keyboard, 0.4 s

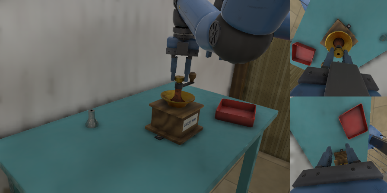R 275 158 885, 0 100 0, 74 0 -67, 44. L 120 202 716, 0 100 1, -98 0 18, 31. Base. Camera 391, 2 36 93, 100 -5 0

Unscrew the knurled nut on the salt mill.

L> d1 z11
